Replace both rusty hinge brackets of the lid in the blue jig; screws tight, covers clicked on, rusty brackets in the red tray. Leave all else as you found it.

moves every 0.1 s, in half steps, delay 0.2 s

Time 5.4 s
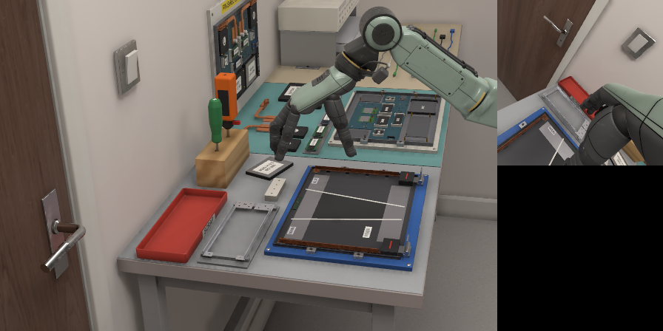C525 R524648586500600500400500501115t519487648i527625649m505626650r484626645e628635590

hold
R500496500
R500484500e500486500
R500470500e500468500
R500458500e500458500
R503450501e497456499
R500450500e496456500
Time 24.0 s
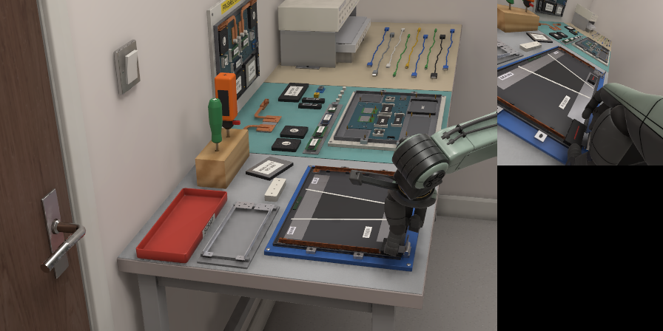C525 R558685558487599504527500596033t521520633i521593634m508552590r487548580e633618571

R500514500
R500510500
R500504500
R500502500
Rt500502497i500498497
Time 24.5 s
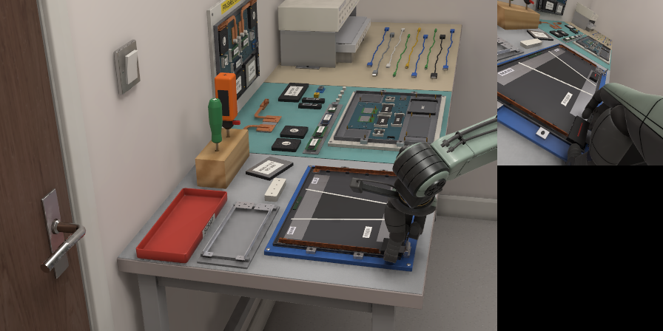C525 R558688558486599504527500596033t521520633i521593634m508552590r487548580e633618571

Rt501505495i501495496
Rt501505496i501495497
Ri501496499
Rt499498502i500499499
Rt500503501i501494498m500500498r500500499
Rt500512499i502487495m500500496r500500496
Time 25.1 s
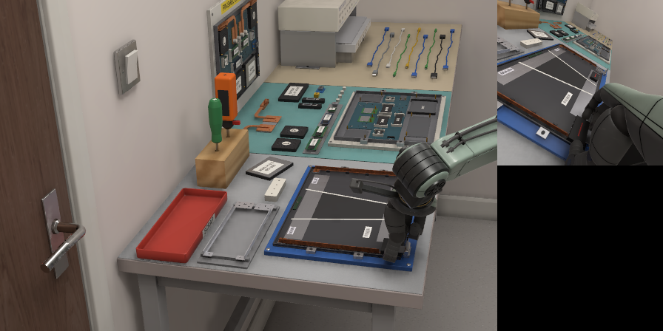C525 R558688558486599504527500596026t522525629i522588631m508552590r487548580e633618571

Rt501514498i502486496
Rt501511497i502486496m500500496r500500496
Rt501513494m500500496r500500497
Ri502485495m500500496r500500497
Rt501514494m500500496r500501497
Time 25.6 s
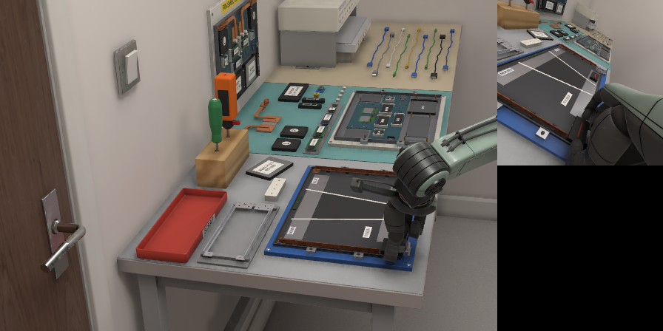C525 R558688558486599504527500596024t522526631i522586630m508552585r487548575e633618571

Rt502515494i503484494m500500497r500501497
hold
Rt502516494i503483494m500501498r500501498
hold
R498498498t501517494i503482493m500501498r500501498
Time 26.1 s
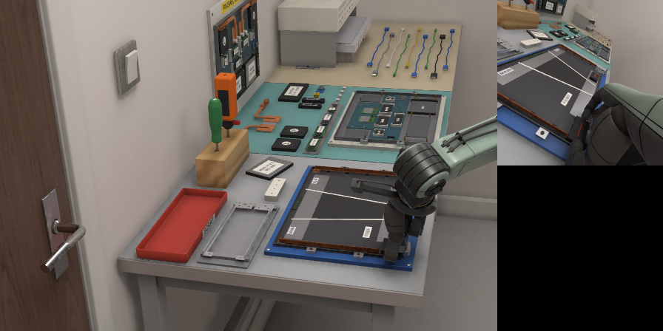C525 R559688558486599504527500596025t522526630i523586630m508553579r487550570e633618571

R498496498
R498492498t501519493i503481492r500501499
R498490498
R498488498t501520492i503480491m500500499r500501499
R498486498
R500484500
R500488502t502519493i503481492m500501499
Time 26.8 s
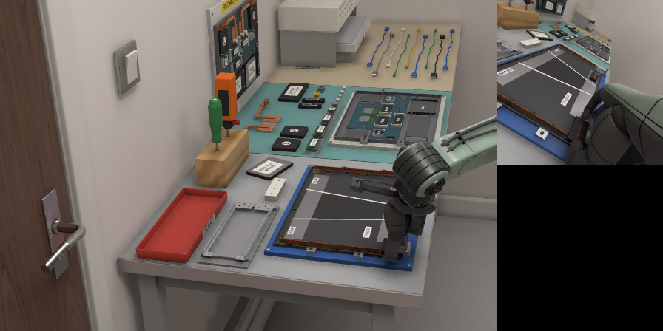C525 R558687558486599504527500596025t522526630i523586631m508554577r487552568e633618571

R500486500t501514495i502485494m500501498r500500499
R500484500t501509497i501489496m500501497r500501498
Rm500500499
R500496502i501490496r499500500
Rr500499501
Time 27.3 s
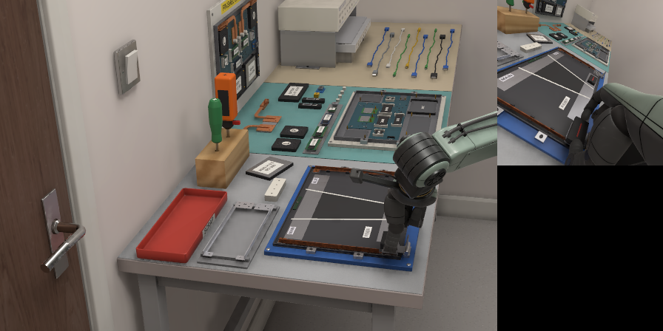C525 R558683558486599504527500596025t522525630i523585631m508555575r486552566e634618571

R500500500
hold
R501500508
R503500520500500502500
R508502535501500504500
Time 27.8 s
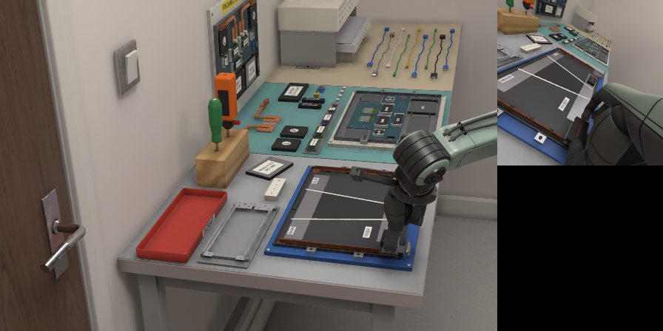C525 R558683558486599504527500596025t523525630i522585630m508554575r486552567e634618572

R509502547501500504500
R511502557501498506500
R512502561501498508500
R511504555501498506500t500510497i502489496m500500501
R509506545501500506500t500512496i502487495
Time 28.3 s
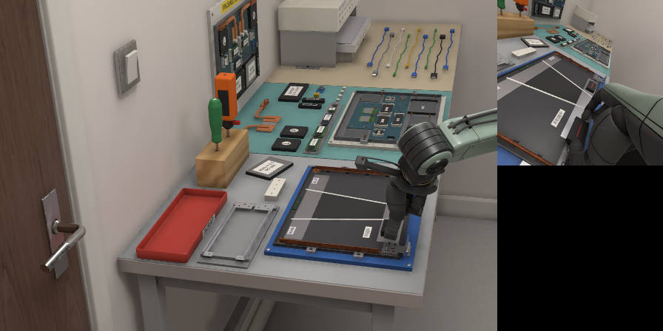C525 R561683572482598504526501597025t523525630i522585630m508554575r486552567e643620579

R507514529i502488495
R502520512t499509497i501490496
R500518502
R498510500t500507498i501492497
R500504500t501502499i501497499
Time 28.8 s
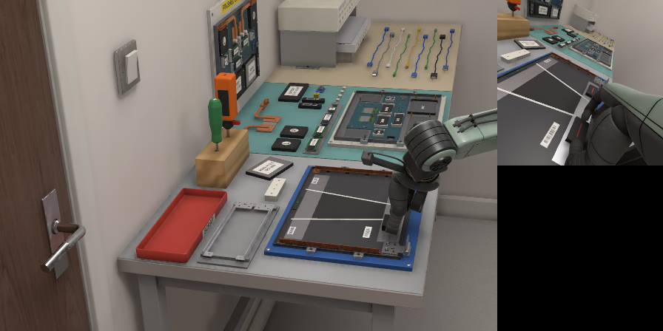C525 R562687578479598504526502597025t522525630i522585630m508554576r486552567e647621581

Rt501500500i500501500
Rt500499500
Rt500498500
Ri500502500
Rt499497501i499505501m500499505r500498505
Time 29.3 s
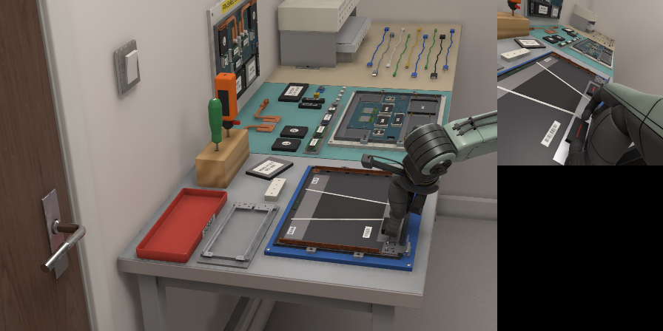C525 R562687578479598504526501597027t523524630i522586630m508554576r486552567e647621581

Rt499496503i499506504m500498509r500499506
Rm500498509r500499508
Rt499499502m500500507r500499507
Rm500500505r500499506
Rr500499504
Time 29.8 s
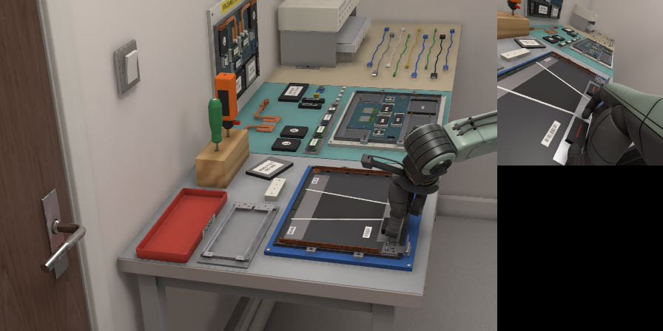C525 R562687578479598504526501597033t522520633i521592634m508552586r487550576e647621581

Rm500500502
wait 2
R500494500
R500486500
R500476500
R500470500
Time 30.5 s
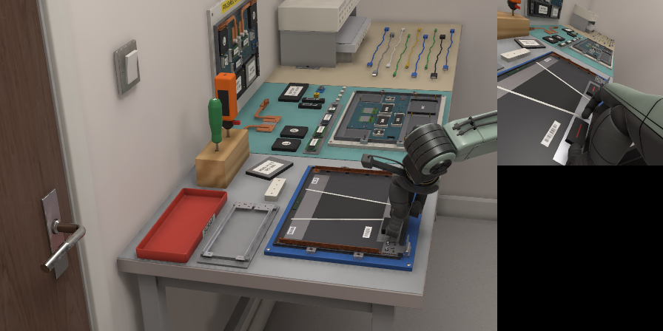C525 R562686578479598504526501597033t521520633i521592634m508552589r487549580e647621581

R500476500
R500484500
hold
hold
R500500500
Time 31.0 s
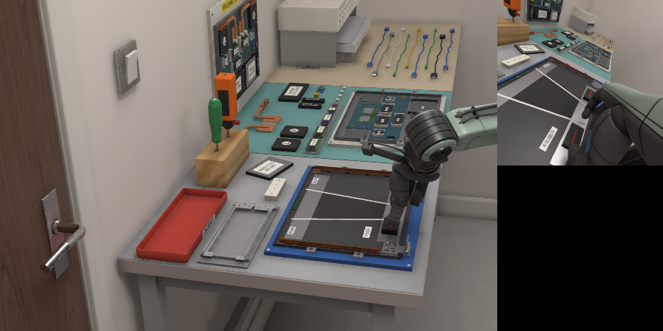C525 R562681578479598504526501597033t521520633i521592634m508552589r487549580e648621582

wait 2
Rt500497503i500504505m500500505
Rt501488511i502515513m499506526
Rt500477515i505525515m498533552
Rt498472510i505526508m498563552
Rt499479504i507513503m500559532
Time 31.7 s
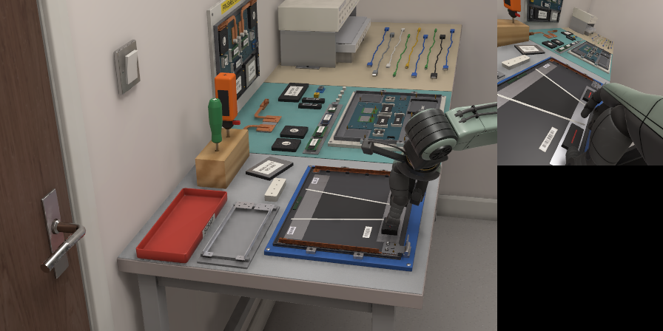C525 R562681578479598504526501597056t522508644i523609648m507558618r487549580e648621582

Rt500490500i505506500m503543509
Rt500496500i504502500m502519501
Rt499499500
R498498500t499502500i501499500m501497499
R493498509500498500500t499505501i500495500m501491499
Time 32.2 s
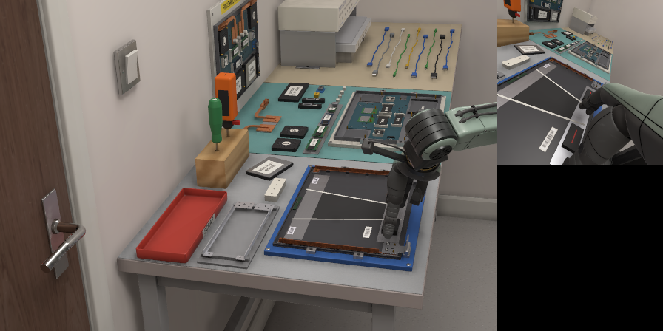C525 R562681578479598504526501597115t520488648i531624650m508625650r487549580e648621582

R489496520500496502500t500509501i500492500m500489500
R481492535499492504500t500510501i500491500m500489501
R470488551499490504500t500511500i500490500m500489500
R460484569501486506500t500511500i500490500m500489500
R452482581501484508500t500511500i500489500m500495500
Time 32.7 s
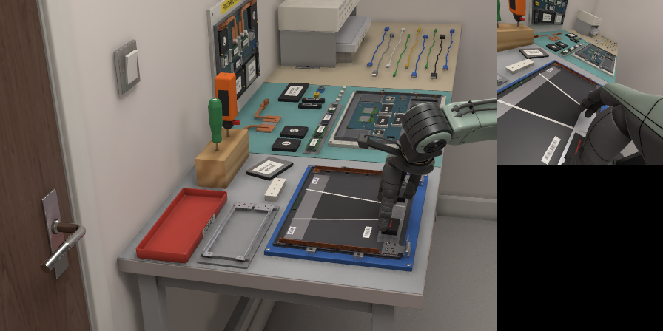C525 R557679586477597502521503598092t520500649i531613650m508610650r487549580e649621583

R449480589499482508500t500505500i500495500m500495500
R448478591501482508500t500504500i500495500
R448478593502482510500t500502500i500498500
R446478594502482510500t500513499i500493500m500494499r500500498
R446478594502482510500t500501500i500499500m500499500r500499500
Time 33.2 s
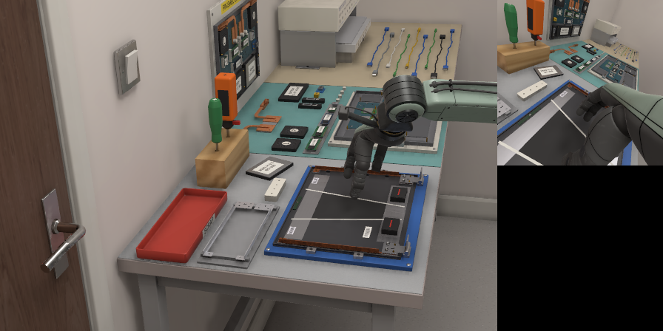C525 R543673609471596497504504600073t520510649i531602650m508601650r487549580e649621585

R444478594502482510500m500501500r500500501
R446478594502484510500
R446478594502484510500
R446478594501482508500i500501500
R446478594501482508500
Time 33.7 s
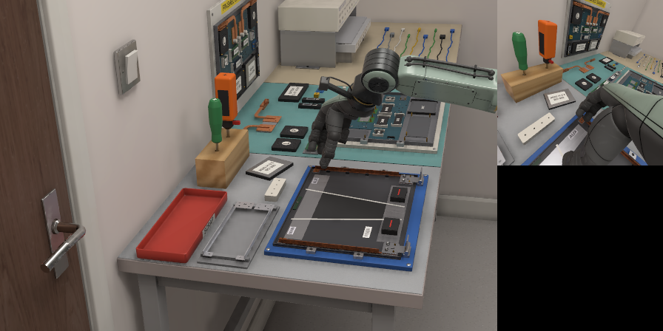C525 R528668634465593491486505599070t520511649i531600650m508601650r487549580e640620589

R444478594502482510500
R444478594500482510500
R444478592500482510500
R443482588501484508500
R443488576501486508500
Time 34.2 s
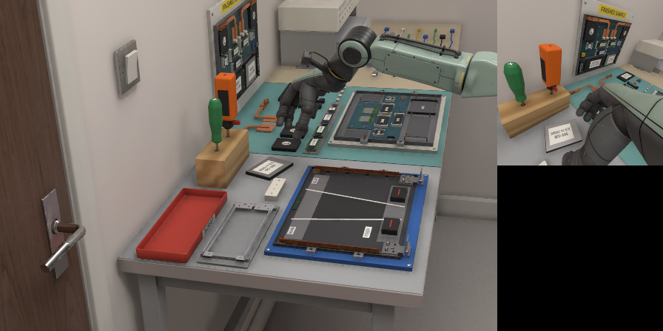C525 R513662659460590483469504595071t520511649i531601650m508601650r487549580e625615601

R443494562501486508500
R444502545501486506500
R445506535501488506500
R446510527499490506500
R449512520499492506500
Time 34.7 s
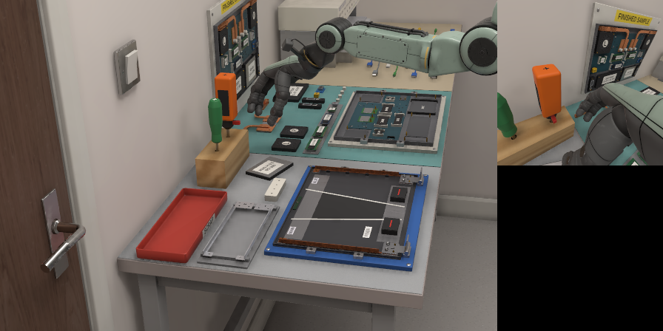C525 R498661675458588478456501590071t520511649i531601650m508601650r487549580e610606615

R459510513501494504500
R473506506500496502500
R486502500500498502500
hold
hold
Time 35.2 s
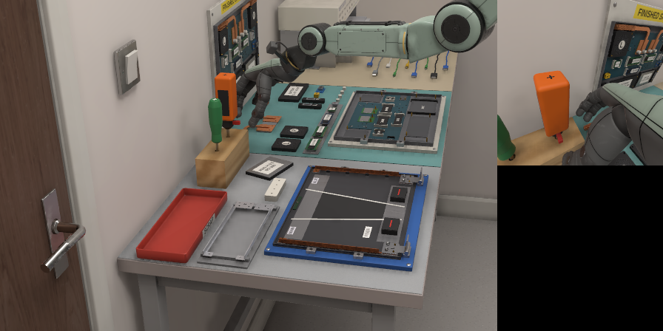C525 R488663678456586475451500587071t520511649i531601650m508601650r487549580e601598621

hold
R492502501
R482502503
R478500503
R479500505
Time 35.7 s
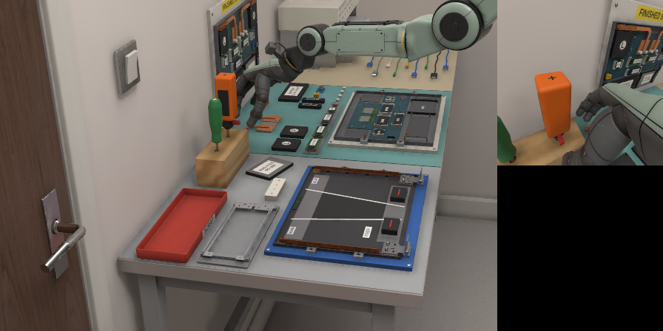C525 R486664679456586475451500587071t520511649i531601650m508601650r487549580e599596622

R481500505
R481498505
R483498505
R485500504
R488500504t501503500
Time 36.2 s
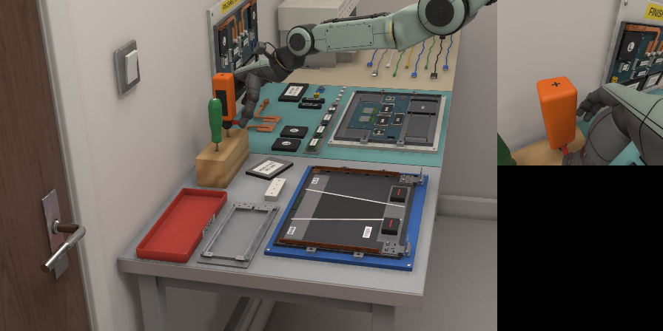C525 R481664680456586475451500587073t519509649i531601650m508601650r487549580e593589626

hold
R500500500
hold
Rt501503500
hold
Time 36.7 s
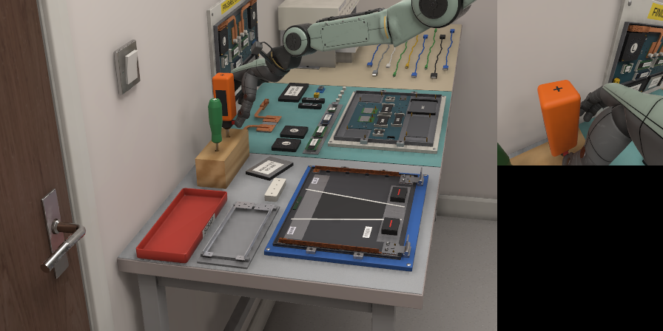C525 R480664680456586475451500587073t519509649i531601650m508601650r487549580e591587626

R500498500t502504500
R504492499
R508484497
R511468494
R515458492502498498500i500498500m500498500
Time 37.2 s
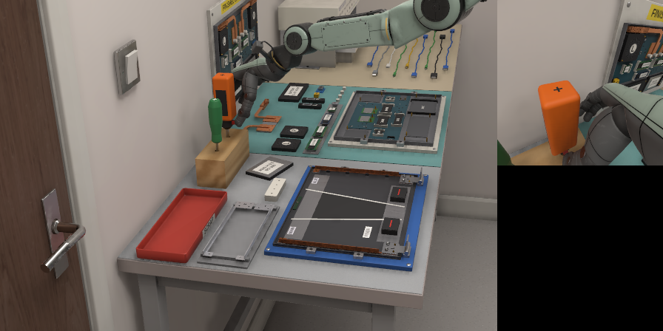C525 R481662680456586475451500587070t520512648i531601650m508601650r487549580e593590625

R511464490505490495500t499500500i500495500m500495500
R502476489509482493500t499499500i500495500
R496486490513476490500i500495500m500495500
R493490491514472488500t500504500i500499500m500499500r500500499
R493492491514472488500t501516499i500494500m500494499r500500497
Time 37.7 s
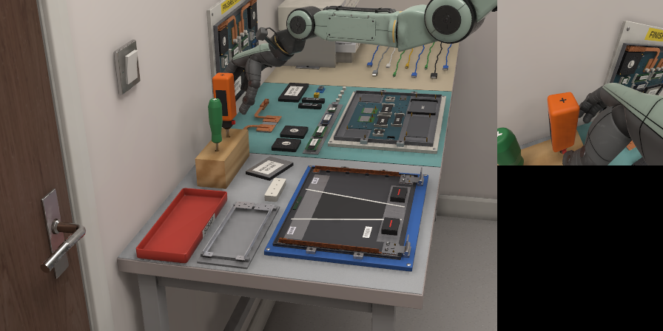C525 R483654678464590477441497581064t520513649i531596650m508596650r487549580e596593623

R493490491514472488500t500503500i500498500m500498500r500499500
R492488489516472487500t499500500i500499500m500500501r500500501
R490490489516472487500t499496501m500501501
R490492489514472488500
R490490489514472488500
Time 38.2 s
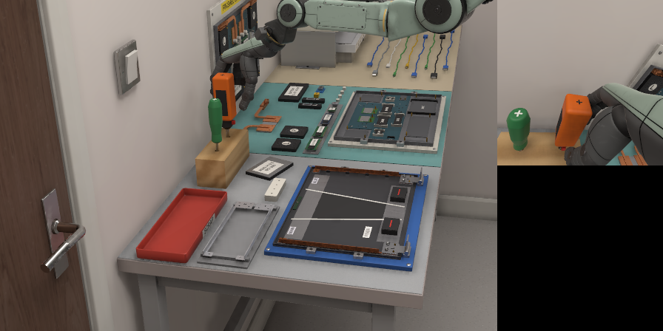C525 R481652675481597483421495562056t519518649i531593650m508594650r487548580e591588625

R490490487515472490500
R490490487515472490500
R492492487514474488500
R492492489514476488500
R493494493511480492500
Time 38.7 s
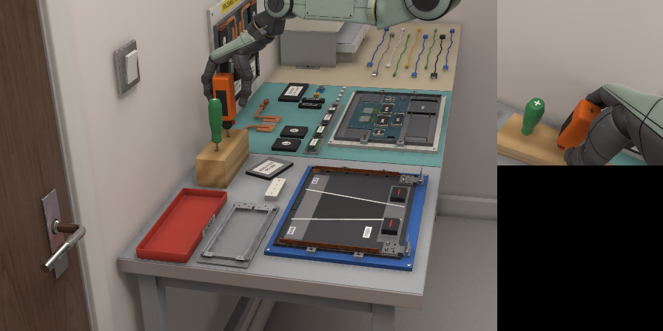C525 R479650673495600494408498538056t519518649i531594650m508594650r487549580e585581626

R495496495507486495500
hold
hold
hold
R498500500500502500500t500505500i500497500m500496500
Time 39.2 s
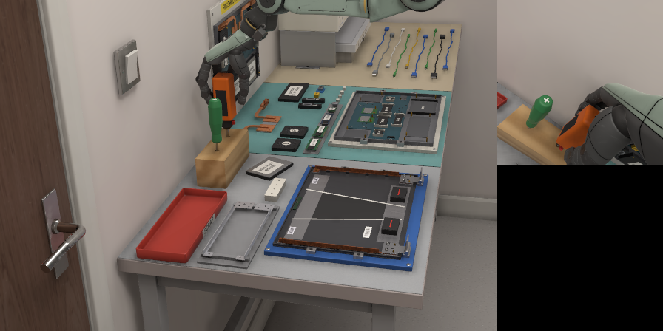C525 R478649672500600500404500528056t519518649i531594650m508594650r487549580e583578626

R496500499t500506500i500495500m500494500
Rt500506500i500495500
R500500500t500505500i500495500m500494500
Rt500505500i500495500m500494500
Rt500505500i500495500m500494500
R500500500t500501500i500495500m500499500
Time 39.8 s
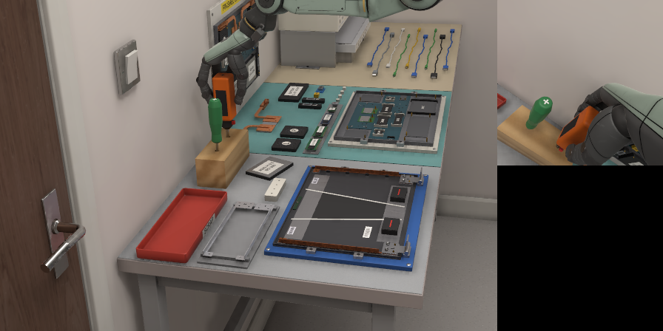C525 R478649671500600500404500529042t519525649i531587650m508586650r487549580e582578626

Rt500503499i500499500m500498499
Rt501520495i499492498m500491497r500500498
R500492500t503538488i498484496m499483494r500500496e500492500
R500482500t505548480i497477493m499477490e500484500
R500476500t505547481m499477490r500500496e500480500
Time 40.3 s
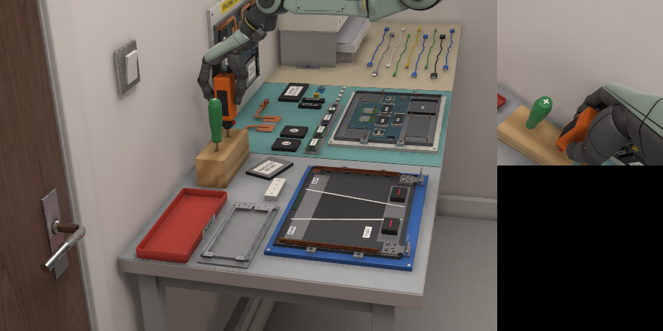C525 R478649671500600500404500529036t519528649i531584650m508584650r487549578e582577626

Ri498476492m499475490r500500497e500486500
R500492500r500500497
Rr500501497
hold
Ri497477493r500501497
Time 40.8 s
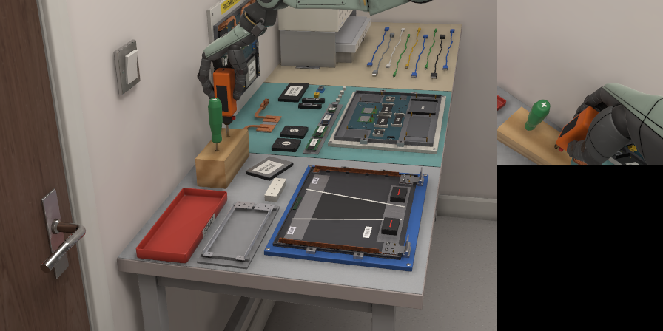C525 R478646672500600500404500529035t519529649i531583650m509583650r487549573e582574626

hold
R502488498t506546481r500501497
R502476498
R502462500
R500448500r500501498
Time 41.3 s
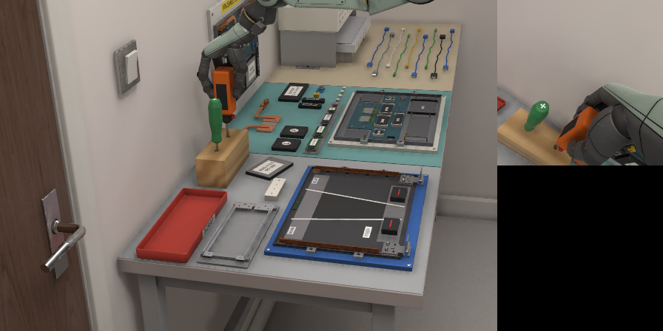C525 R478644671500600500404500529035t519529649i531583650m509583650r486551569e583575626

R502436500
R506432497
R525448490500496500500
R550466482500492500500
R573488472500488500500
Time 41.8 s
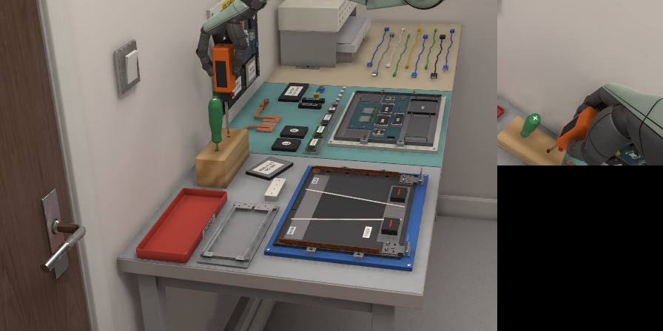C525 R480629671499600500404499528035t520529649i531584650m509583650r486552567e586579625

R582498469500484500500
R590508468500484498500
R594510467498484498500
R598512464498482498500
R598512464500482498500
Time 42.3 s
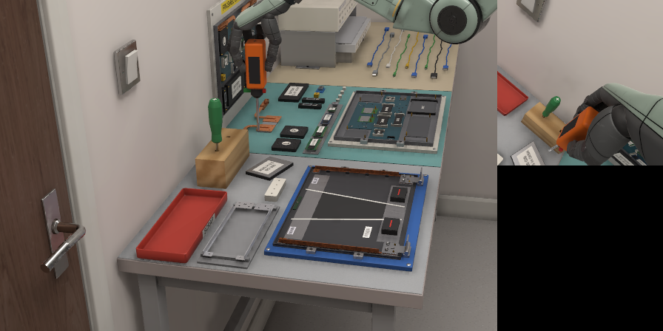C525 R502628663499600501401499515035t520529649i531583650m509583650r486552567e603597618

R595512463499482496500
R597512462497482496500
R595510463498482498500
R596512465498482498500
R596512465498482498500
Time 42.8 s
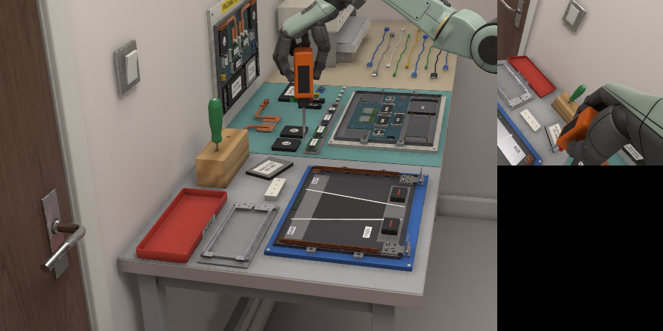C525 R528631653499600501400499498035t520529649i531583650m509583650r486552567e622609610

R598512464500482498500
R595512463500482498500
R595512463498482498500
R596512465498482498500
R594512465499482496500
